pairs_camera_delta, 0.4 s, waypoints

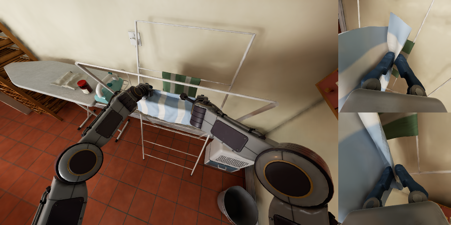R 160 -64 576, 24 -35 91, 16 -91 -39, 2. L -106 -130 621, 25 -35 91, 16 -91 -39, 2. Base. Head 0 55. Camera 1503, 0 -57 -82

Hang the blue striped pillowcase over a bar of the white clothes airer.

R: rotation rx=+0.3 ry=+0.1 rz=-0.1 grip=+38 | L: rotation rx=+0.3 ry=+0.0 rz=+0.0 grip=+38 | base forward=+0 left=+0 turn_left=+0.0
